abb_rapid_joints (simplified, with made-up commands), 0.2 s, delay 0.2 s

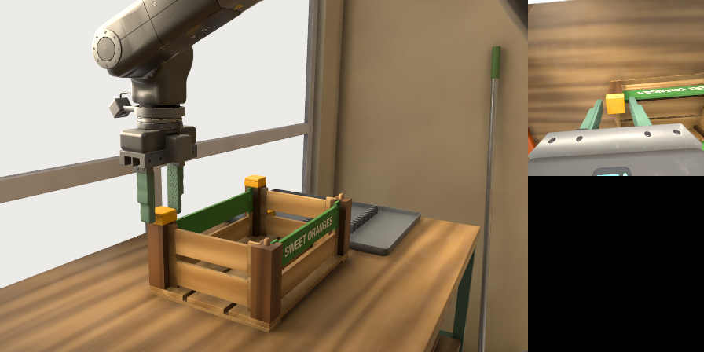R joints -43 53 63 0 63 5, 555 376 133, 0 1 -100, 62 -78 -1, 47. Torso joints 484. Base. Camera -106 479 331, 91 -36 -22, -37 -93 2
MoveAbsJ [-43.1,53.1,63.3,0.3,63.0,4.7], v10, fine, tool0;
g_MoveTo 46.6;
Set_torso [483.9];
Set_base [0.0,0.0,0.0];

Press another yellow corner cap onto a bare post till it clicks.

MoveAbsJ [-43.1,52.3,62.7,0.5,64.4,4.6], v30, fine, tool0;
g_MoveTo 46.4;
Set_base [-0.1,0.2,0.0];
